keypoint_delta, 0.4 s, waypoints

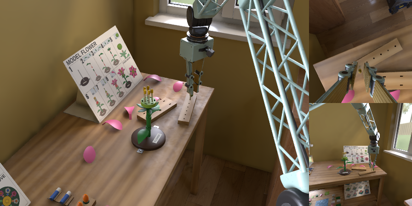R 183 852 1361, 0 100 0, -80 0 -61, 20. Base. Camera 943, 1 57 82, 100 -1 0

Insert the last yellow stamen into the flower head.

R500501500485500488516500512 B500500500
